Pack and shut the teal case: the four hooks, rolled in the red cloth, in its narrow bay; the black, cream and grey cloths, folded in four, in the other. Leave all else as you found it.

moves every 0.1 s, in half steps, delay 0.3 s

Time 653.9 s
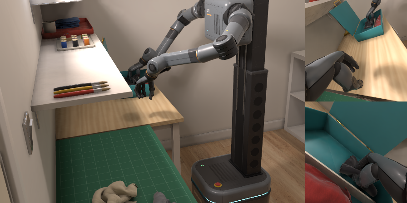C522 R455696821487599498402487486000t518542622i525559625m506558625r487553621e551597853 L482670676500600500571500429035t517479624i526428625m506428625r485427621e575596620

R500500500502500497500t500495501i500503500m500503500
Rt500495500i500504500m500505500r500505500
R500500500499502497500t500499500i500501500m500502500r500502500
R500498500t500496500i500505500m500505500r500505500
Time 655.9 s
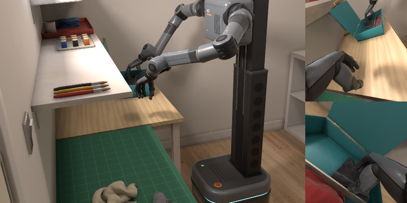C522 R456689821491600499401491486044t517514624i526573625m506574625r485574621e547588854 L482670676500600500571500429035t517479624i526428625m506428625r485427621e575596620

R504464493498498499500t500502500i500501500m500501500r500501500 L502498497500494500500t500501500i500499500m500499500
R505460489498496499500t500503500 L505498496500490500500
R504458483501496498500t500501500r500503500 L503496495500488500500m500499500
R504460479501496498500i500501500 L504498493500484500500
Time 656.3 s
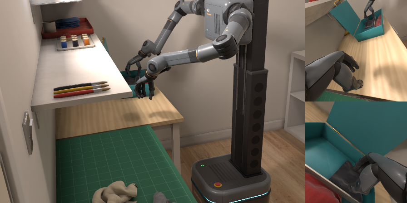C522 R456683820491600499401491486040t517516624i526572625m506574625r485572621e547581855 L482670676500600500571500430035t517479624i526428625m506428625r485427621e575596620

R507464476499494497500i500501500 L504498493500482500500t500501500i500499500m500499500r500499500
R506470473499494497500 L504496493500482500500
R507478471501494498500 L506496494500484500500
R511488466501494498500 L503498495499484502500
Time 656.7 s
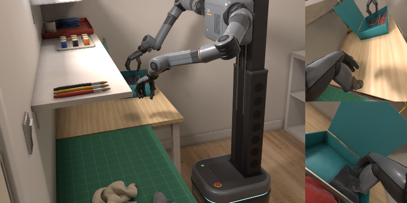C522 R457674817492600499402492483039t517519624i526574625m506575625r485575621e547573855 L483669675500600500577500437037t517480624i526427625m506427625r485427621e577596619

R512494460501496498500 L503498495499484502500
R511496447499496497500 L503498495500482500500
R513496437499496497500t500499500 L504498493500482500500t500501500
R517496427501494498500 L503498495500482500500
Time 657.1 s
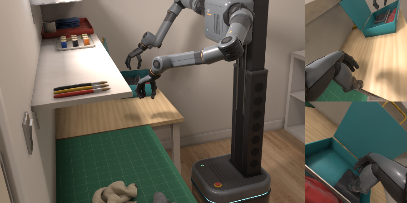C522 R459669810494600499403493479039t517519624i526575625m506575625r485575621e547569855 L484669674500600500585500448038t517480624i526426625m506426625r485426621e581598619

R520496420502494497500 L502498494500480500500
R521498415501494496500e473518487 L503498495500480500500e504508501
R521498411e468522483 L503500495500480500500i500499500m500499500r500499500
R522498406501496498500 L502498494500480500500
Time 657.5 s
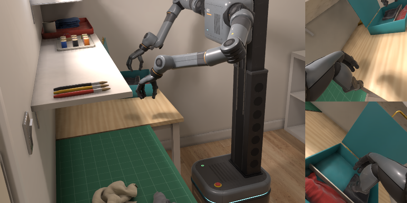C522 R463668797495600499403495475040t517518624i526575625m506575625r485575621e545571854 L485668672500600500592500460039t517481624i526426625m506426625r485426621e583601619

R523498407501494498500i500501500m500501500r500501500 L503498495500480500500
R522498406499494497500 L503498495500482500500
R522498406499494497500 L503500495500482500500t500501500r500499500
R520498412501496498500 L502500497500484500500
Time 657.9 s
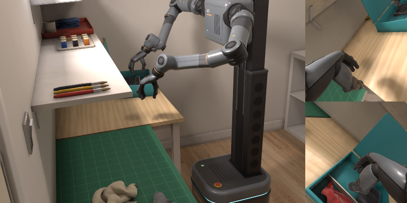C522 R468667777497600500404497472040t517518624i526575625m506575625r485575621e538577851 L485668671500600500597500475040t517481624i526425625m506425625r485425621e585603619

R520500417501496498500 L502500497500484500500i500499500m500499500
R518500423e465532459 L501498496500486500500
R517500432501496498500e466522461 L502498497500488500500
R513498441 L503500499500490500500
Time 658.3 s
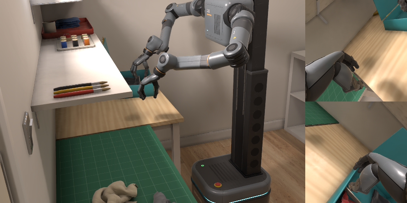C522 R473667757499600500405499468041t517518624i526576625m506576625r485576621e530586844 L486668670500600500599500488041t517482624i526425625m506425625r485424621e587606620

R511500455 L503500499498492499500
R508500474498498499500 L500500500
hold
R500498500
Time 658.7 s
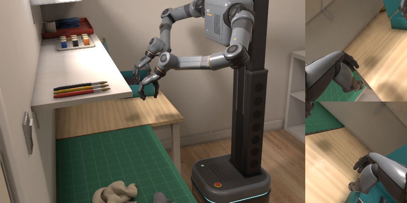C522 R477666741500600501406500466041t517518624i526576625m506576625r485576621e523593835 L486668669499600500600501498042t517482624i526424625m506424625r485424621e587608620

hold
hold
B501500504
B501500511
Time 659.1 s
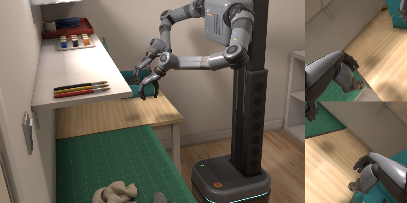C522 R478666738500600500406500465041t517518624i526576625m506576625r485576621e522594833 L486668669500600500600500500042t517482624i526424625m506424625r485424621e587608621

B501500521
L501500498 B501500529
L502500497 B501500537
L502500497 B501500543
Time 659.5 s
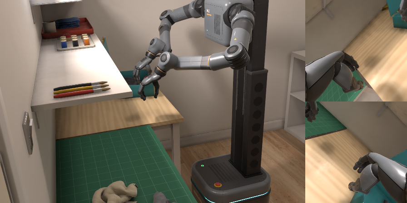C522 R477666737500600500407500464041t517518624i526576625m506576625r485576621e520594832 L487668668500600500600500501042t517482624i526424625m506424625r485424621e588608620

R501500498 B502500550
B503500555
R499500497 L501500498500498500500 B503500561
L501500498 B502500566
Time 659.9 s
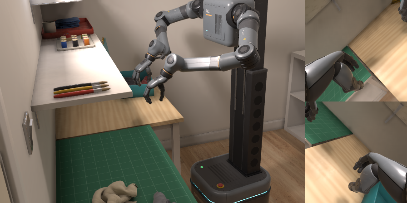C522 R478666722500600500411500454041t517518624i526576625m506576625r485576621e511594821 L495668654500600500599500512042t517482624i526424625m506424625r485424621e601608618

B502500571
B503500575
B504500578
B503500580
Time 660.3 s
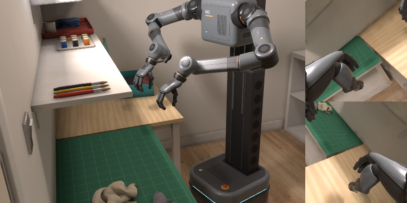C522 R483666697500600500421500439041t517518624i526576625m506576625r485576621e497594801 L512668634500600500595500531042t517482624i526424625m506424625r485424621e623608618

B503500582
B503500583
B504500583
B503500581
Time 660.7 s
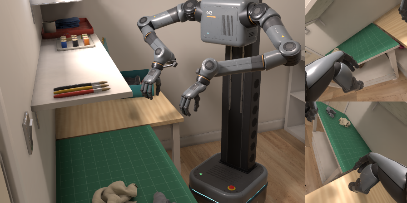C522 R495666668500600500438500422041t517518624i526576625m506576625r485576621e484594772 L539668614500600500585500552042t517482624i526424625m506424625r485424621e650608624

B503500579
B503500576
B503500573
B503500569
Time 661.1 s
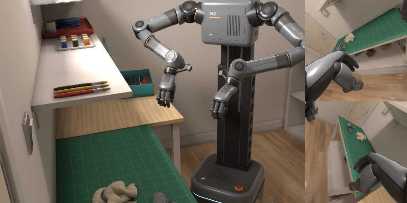C522 R516666641500600500459500409041t517518624i526576625m506576625r485576621e479594739 L572668599500600500570500572042t517482624i526424625m506424625r485424621e677608637

B503500564
B503500558
B502500552
B502500545
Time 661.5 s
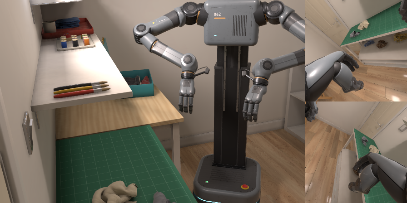C522 R540666622500600500481500402041t517518624i526576625m506576625r485576621e482594709 L603668593500600500552500585042t517482624i526424625m506424625r485424621e697608653

B502500538
R499500502 B501500531
R497500501 L498500499 B501500523
L497500501 B501500515
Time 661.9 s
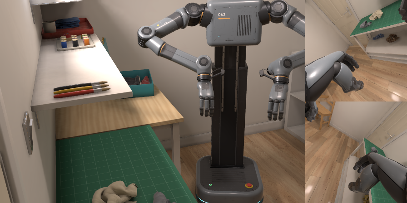C522 R559666611500600500497500400041t517518624i526576625m506576625r485576621e488594688 L627668593500600500537500593042t517482624i526424625m506424625r485424621e710608668

R497500501 L496498499 B500500506
R497500501 B503500501
B510500499
B519500499
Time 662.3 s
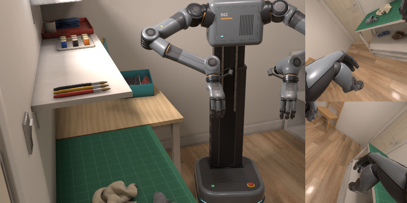C522 R569666608500600500504500400041t517518624i526576625m506576625r485576621e492594679 L637668595500600500530500595042t517482624i526424625m506424625r485424621e714608676

B529500500
B537500500
B545500500
B551500500
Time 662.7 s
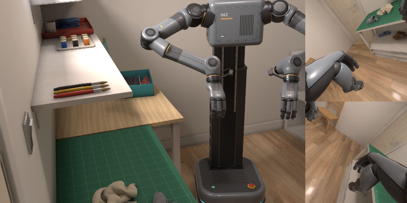C522 R568666604500600500505500400041t517518624i526576625m506576625r485576621e492594675 L637667591500600499530501595042t517482624i526424625m506424625r485424621e714608671

B556500500
B561500500
B564500499
B566500499
